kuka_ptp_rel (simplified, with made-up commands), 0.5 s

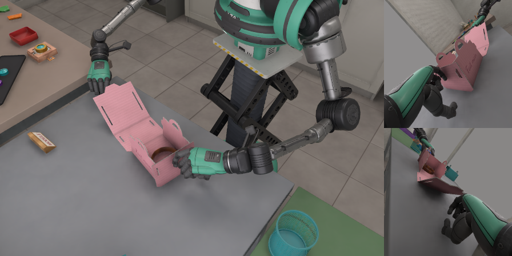R joints 31 58 -44 92 118 -41 -70, 499 -192 16, 19 36 -91, 42 81 41, 4, tips 18 33 106, 18 61 107, 6 43 75, -10 40 66, -22 39 60. L joints -4 35 8 107 85 -57 -55, 464 245 39, 31 -35 -88, -60 65 -47, 42, tips 15 -8 118, 15 -86 118, 6 -44 74, -10 -40 66, -22 -39 60. Torso joints 328. Base. Camera 754 658 762, -40 -55 -73, -80 60 0

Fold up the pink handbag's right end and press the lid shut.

R: PTP_REL {A1 0.29, A2 -1.68, A3 -2.57, A4 2.81, A5 -1.16, A6 4.89, A7 1.83}
R: GRIP(4.1)
L: PTP_REL {A1 0.01, A2 -0.01, A3 0.00, A4 -0.06, A5 0.03, A6 -0.01, A7 -0.05}
L: GRIP(42.0)
